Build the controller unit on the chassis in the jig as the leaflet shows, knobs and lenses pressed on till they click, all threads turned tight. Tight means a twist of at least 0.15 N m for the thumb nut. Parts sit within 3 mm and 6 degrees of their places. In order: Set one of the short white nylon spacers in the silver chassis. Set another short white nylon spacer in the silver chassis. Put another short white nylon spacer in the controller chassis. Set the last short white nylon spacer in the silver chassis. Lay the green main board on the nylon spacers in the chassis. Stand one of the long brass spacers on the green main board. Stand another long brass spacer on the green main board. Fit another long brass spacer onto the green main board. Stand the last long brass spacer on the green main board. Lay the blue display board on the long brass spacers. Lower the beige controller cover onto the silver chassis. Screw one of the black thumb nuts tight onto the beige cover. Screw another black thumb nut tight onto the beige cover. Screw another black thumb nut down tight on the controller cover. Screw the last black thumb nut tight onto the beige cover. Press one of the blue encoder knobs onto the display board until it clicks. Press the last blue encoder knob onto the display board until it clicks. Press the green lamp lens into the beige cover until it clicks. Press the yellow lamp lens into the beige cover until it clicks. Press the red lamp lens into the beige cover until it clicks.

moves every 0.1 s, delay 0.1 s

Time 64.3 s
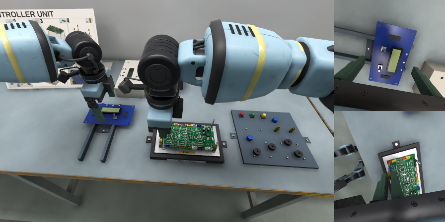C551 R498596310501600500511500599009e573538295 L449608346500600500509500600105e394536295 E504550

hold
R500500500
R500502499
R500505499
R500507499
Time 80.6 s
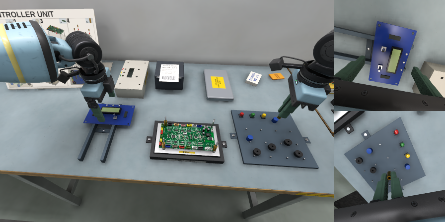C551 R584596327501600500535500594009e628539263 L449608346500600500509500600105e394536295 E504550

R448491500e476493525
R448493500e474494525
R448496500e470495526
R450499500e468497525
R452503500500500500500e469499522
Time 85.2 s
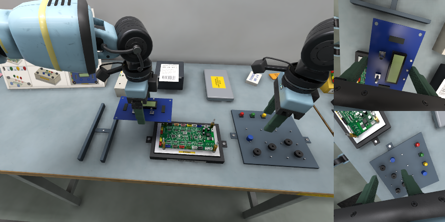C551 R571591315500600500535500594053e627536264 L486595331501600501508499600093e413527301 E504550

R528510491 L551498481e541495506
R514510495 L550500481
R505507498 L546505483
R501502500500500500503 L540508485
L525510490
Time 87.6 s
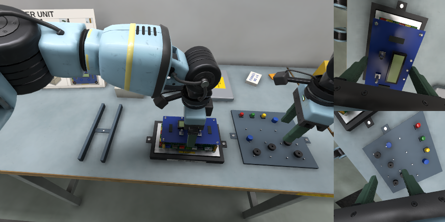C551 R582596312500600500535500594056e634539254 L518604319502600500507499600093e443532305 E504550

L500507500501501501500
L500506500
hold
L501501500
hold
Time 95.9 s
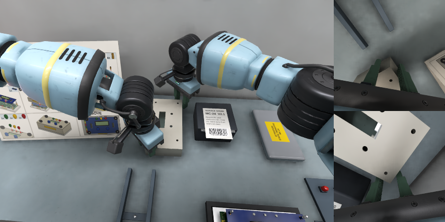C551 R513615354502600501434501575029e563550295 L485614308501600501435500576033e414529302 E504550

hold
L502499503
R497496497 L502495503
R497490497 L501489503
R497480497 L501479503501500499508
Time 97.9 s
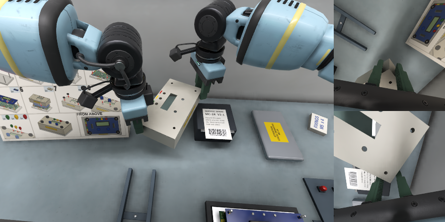C551 R527592343502600500475500597029e586537292 L481591314500600500477500597028e407521298 E504550

R510497475499517501500 L505497512501518499500
R508497476499517501500 L507497512501518499500
R507498475499517501500 L508498512501518499500
R506498475499517501500 L510498512501518499500
R505498475499517501500 L511498512501518499500
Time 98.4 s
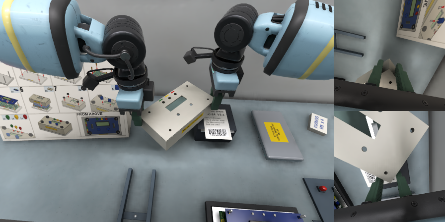C551 R535591331502600500510499600029e598537287 L482590319500600500511500599028e409522299 E504550

R503499475499518502500e514496492 L512498512501518499500
R502499476499517502500 L514498512501517499500
R501499477499517501500 L515499511501517498500
R499498477500517501500 L516499511501518498500
R498499478500517502500 L517499510500518499500
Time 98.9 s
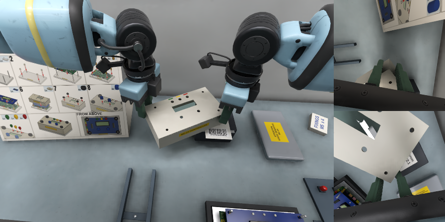C551 R540590318502600499544500590029e607535282 L486589326500600501544499590028e414525301 E504550

R496499479500516502500 L518499510500518499500e518499504
R495500480500516502500 L518500509500517499500e517501504
R494500484500513502500 L517500507500514498500e514504504
R493500488500510501500 L515501505500511498500
R493499493500507501500 L512500503500508498500
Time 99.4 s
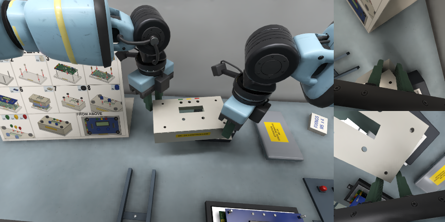C551 R541591307501600499569499572029e612535278 L492590332499600501570500572028e421526303 E504550

R494499496500504502500 L510500500500505498500
L509499498
hold
hold
hold
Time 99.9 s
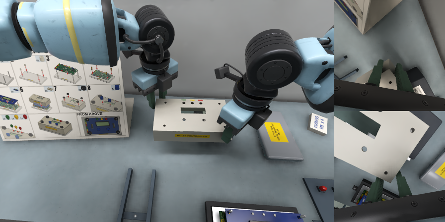C551 R540591305501600499575500566029e612535278 L494590334500600502576499565028e423527303 E504550

B497498500
B491494500
B482488500
L508498494 B472482500
B463477500
B457472501
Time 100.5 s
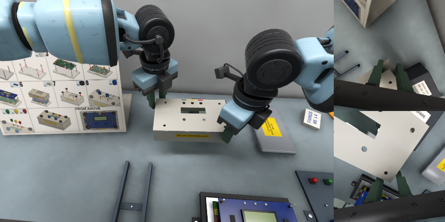C551 R540592305501600498575500566029e612535277 L494591333500600502576499565028e423527303 E504550

B453469501
B449467500
B447466500
B447466501
B450467501
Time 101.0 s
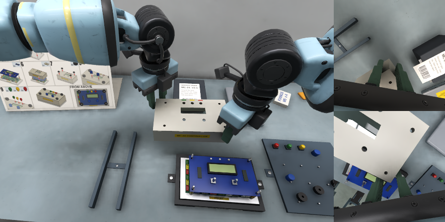C551 R540592305501600499575500566029e612535278 L494591333500600502576499565028e423527303 E504550

L506500498499500499500 B454470500
B461474500
B468479500
B476484500
B485491500
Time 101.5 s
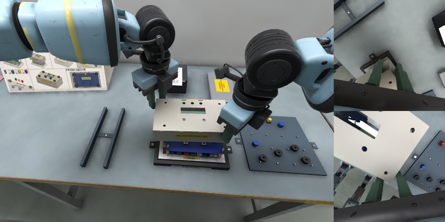C551 R540591305501600499575500566029e612535279 L494590334499600502576499565028e423527304 E504550

hold
hold
hold
hold
hold
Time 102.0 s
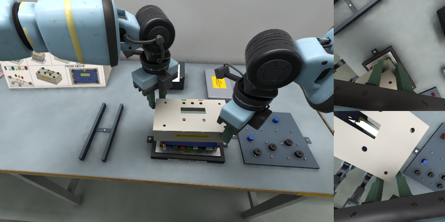C551 R540592305501600498575500566029e612535278 L494591334499600502576499565028e423527303 E504550

hold
hold
hold
R494501500501501501500 L507501497500501499500
R494505498501502501500 L508505497500503499500
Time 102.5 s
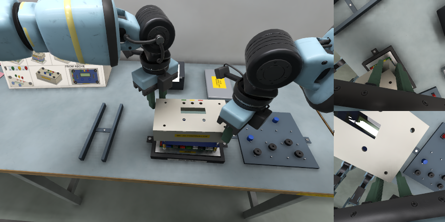C551 R540592305501600499575500566029e612535278 L494590334499600502576499565028e423527303 E504550

R494512499501501502500 L508512497
R494519501 L507519497
R495523502 L507523497
R495523502501499501500 L507524496
R495518502 L507519496
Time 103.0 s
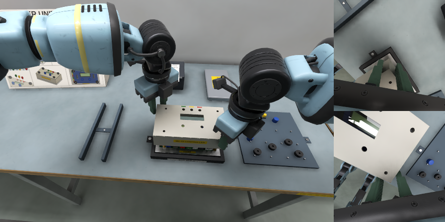C551 R540601304501600499577500563029e612541279 L494600334499600502578499563028e424533305 E504550

R495512502 L506513496
R495506502 L506506496
L507502496
hold
hold
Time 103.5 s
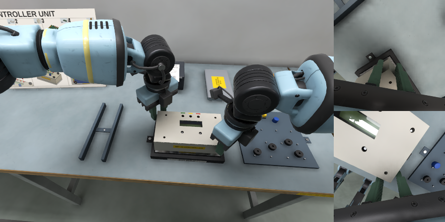C551 R540606304501600499577500563029e612543279 L494605334499600503578499563028e425535305 E504550

R495499503 L506501497499501498500
R494500503501500501500 L507503498
R494503502 L506505497
R495505502 L506506496
R495505503 L507506496
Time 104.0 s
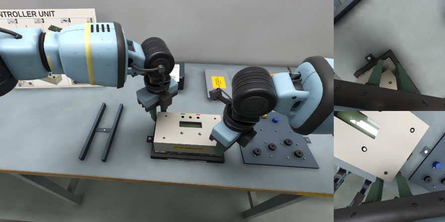C551 R540608303502600499578500563029e612544279 L494607334499600502578499562028e425536305 E504550

R495504503 L507505497
R495502502
hold
hold
R495498503501499501526 L506500496499500498527
hold
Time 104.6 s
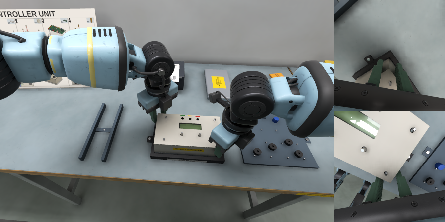C551 R539610304502600499578500563029e611545279 L494609334499600502578499562028e425537305 E504550

R497499502
L501500500
R500499500 L501499500
R500494500e500495500 L500494500
R501488500e502490499 L499487500
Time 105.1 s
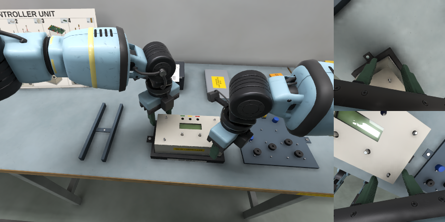C551 R538609304501600499577500563055e611545280 L496609333501600501578498562055e425537305 E504550

R503480500500499500500 L496477500500499500500
R507474501500497500495 L490471499500498500500
R521477504500493501500 L474472497500496500500
R536484507500490500495 L460478494499494500500e462484489
R544491509500489500500 L452484493499493500500
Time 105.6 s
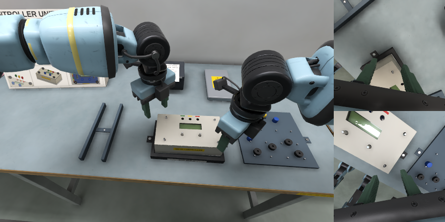C551 R543599305500600500574500567050e615539276 L490597333501600502576498565055e419531303 E504550

R547497509501489500497e528498471 L450489493499494500500
R549502510501489500500e524499472 L449493493499494501500
R548506510500489500496e523503472 L449495493499494501500
R547509509500490500500e519505474 L449499493499494501500
R547509509501490500497 L449499493500494500500
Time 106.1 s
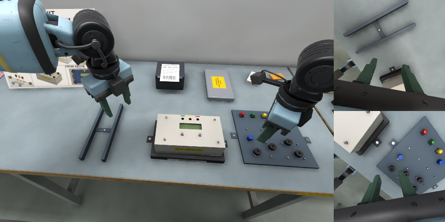C551 R571598311499600500556500583039e631540258 L460591329501600500567499574055e390527290 E504550

R545512509501489500500 L450501493500494500500
R544516508500489499496 L450505493499494501500
R539518508501490499500 L453507494499494501500
R531519507501491500500 L460509494499495500500
R519516504500494500500 L474510496499496500500
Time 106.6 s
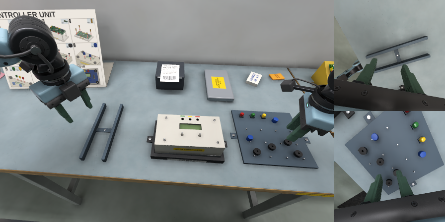C551 R595607315499600501539499592032e636544249 L433594326501600500558500582055e372532276 E504550

R509512502 L487510498500498501500
R503507500 L495506499500499501500
L499502500
hold
hold
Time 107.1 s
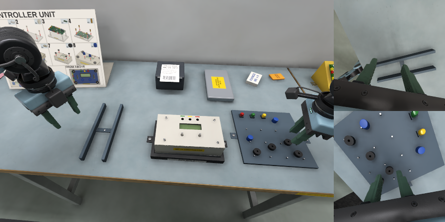C551 R599612316499600501536500593032e637546248 L427597325500600500555500583055e370534274 E504550

R500504501
R500509501500500499500
R500515500
R500519500
R500517500e499502503
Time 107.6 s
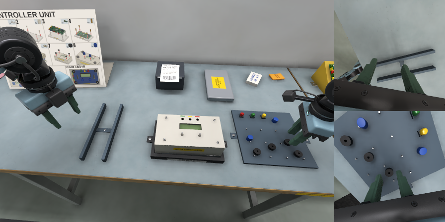C551 R599615316500600501536499593032e636547249 L427597325500600500555500583055e370534274 E504550

R500511500 Le499499500
R500506500
R500503500
hold
hold
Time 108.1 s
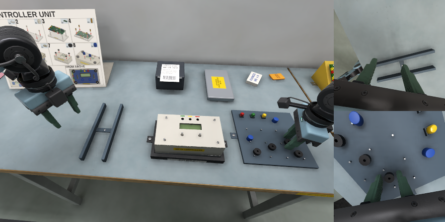C551 R599621316500600501536499593032e636547250 L427596325500600500555500583055e370533274 E504550

R500500500500500500468
hold
hold
hold
R500499500
R500494500
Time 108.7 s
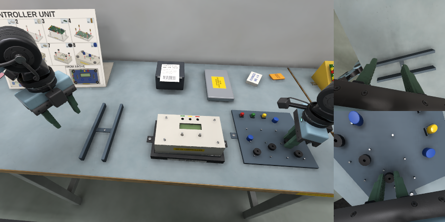C551 R599621316500600501536499593021e636547250 L427596325500600500555500583055e370533274 E504550

R500487500500499500500
R498483500500497500500
R495481499500494500500
R491480498500489500500
R487480498500484500500
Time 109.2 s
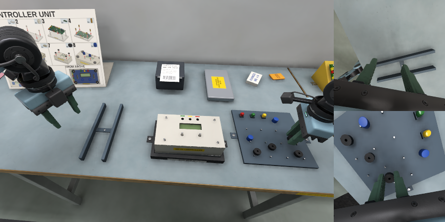C551 R598614316500600501531499595021e636545249 L427596325500600500555500583055e370533274 E504550

R483481498500482500500
R480484498500482499500
R479486497500482499500
R478488497500482500500
R477489497500482500500
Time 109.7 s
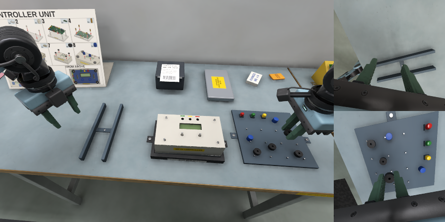C551 R587604314501600501495499600021e634542253 L427596325500600500555500583055e370533274 E504550

R477491497500482500500
R476491497500482500500e493495512
R475492497500482500500e492493513 Le499498501
R476493496500482500500
R475493496500482500500
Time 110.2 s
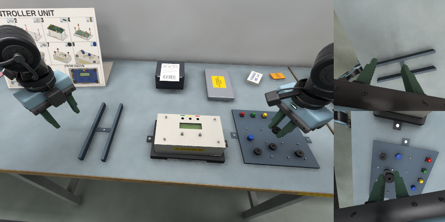C551 R575598312501600501465499594021e631539258 L427596324500600499555501583055e370532273 E504550

R476496496499482500500
R476495497500482500500
R475496497500482500500
R475497496500482500500
R476498496500482500500
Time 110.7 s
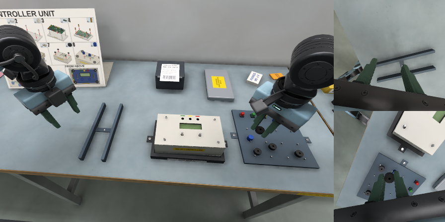C551 R561595311501600501434499575021e625538266 L427596325500600500555500583055e370532274 E504550

R476498497500482500500e486495514
R476498497500482500500
R477499497501482500500
R478501497500482500500
R479501497500483500500
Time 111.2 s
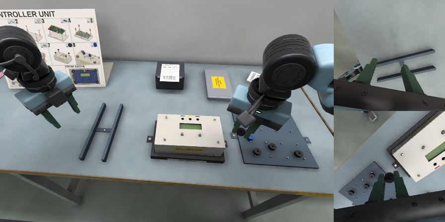C551 R548595309501600502412500548021e618537274 L427596325500600500555500583055e371532274 E504550

R480502497500483500500
R482503498500482500500
R486504498500485500500
R491505499501488500500
R494507499501493500500
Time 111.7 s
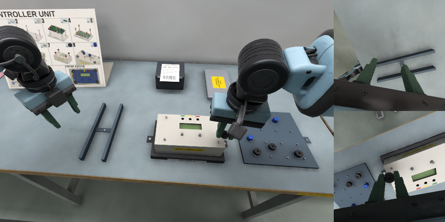C551 R538596308500600501402500517021e611539280 L427596325500600500555500583055e371532274 E504550

R496509499500497500500e495501503
R498506500
hold
hold
R501503499
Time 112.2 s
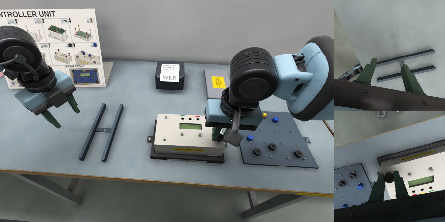C551 R536599307500600502401500510021e609539281 L427596325500600500555500583055e370532274 E504550

R501506499499500500500
R501508500
R500508500
R500507500
R500506500
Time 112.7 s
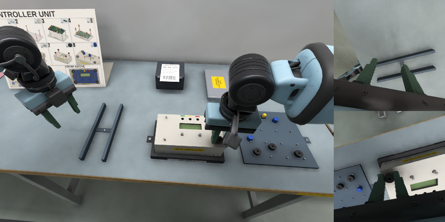C551 R536603307500600501401500510021e609542281 L427596325500600500555500583055e370532274 E504550

hold
hold
hold
R500503500500523500500
R500503500500546500500
R500503500500554500500e499500501
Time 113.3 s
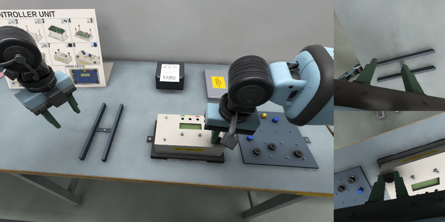C551 R536603307500600501403500524021e609542281 L427596325500600500555500583055e370532274 E504550

R500503500500555500500
R500503500500556500500
R500503500500555501500e499502500
R500503500500554501500
R501503499500555501500
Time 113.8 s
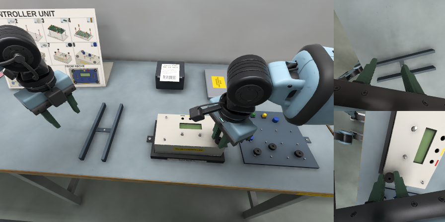C551 R536603307501600501471499596021e609542281 L427596325500600500555500583055e370532274 E504550

R501503499500555501500e501502499
R501503499500556501500
R500503499499555501500
R500503499499555501500e500502500
R500503499499556501500
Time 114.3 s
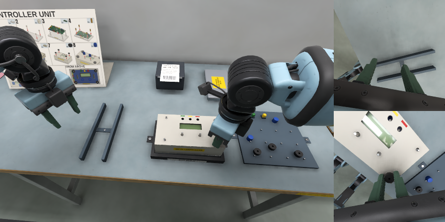C551 R536603308500600501567499574021e609544281 L427596325500600500555500583055e371532274 E504550

R500503499499555501500
R500502498499556501500e502502499
R500502498500555501500
R500502498500555501500
R500502499500555501500e502502499
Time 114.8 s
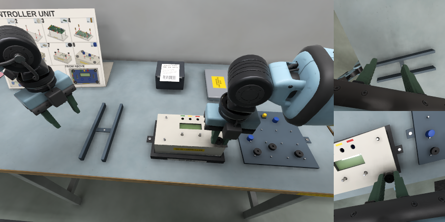C551 R536603307501600501598499479021e609544281 L427596325500600500555500583055e370532274 E504550

R499502499500556502500
R499502499500556502500
R499502499500555502500e501502499
R499502499500551501500
R499502499500532501500
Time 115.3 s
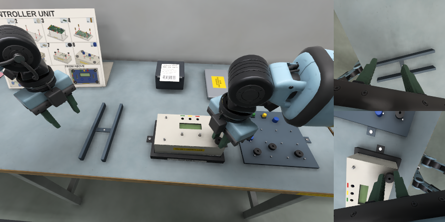C551 R536603307501600501531501405021e609545281 L427596325500600500555500583055e370532274 E504550

R499502499500511501500
hold
hold
R499502499500499500510
R499502499500495500507
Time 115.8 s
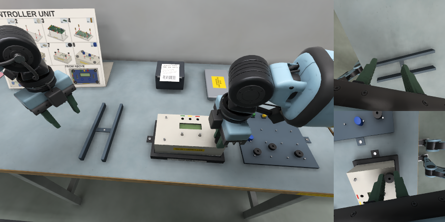C551 R536603307500600501503501400021e609545281 L427596325500600500555500583055e370532274 E504550

R499502500500476500500
R500500500500457500500e500497500
R500500500500448500500
R500500500500446500500
R500500500500447500500e500497500
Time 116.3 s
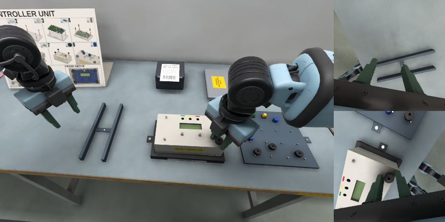C551 R536604307500600501564501423028e609545281 L427596325500600500555500583055e370532274 E504550

R500500500500447499500
R500499500500446499500
R500500500500446500500e500498500
R500500500500446500500
R500500500500446500500
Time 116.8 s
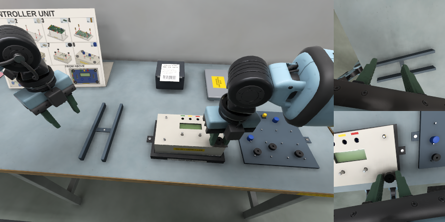C551 R536604307500600501599500514028e609544281 L427596325500600500555500583055e370532274 E504550

R500500500500446500500e500498500
R500500500500447499500
R500500500501447499500
R500500500500447500500e500498500
R501500500500446500500
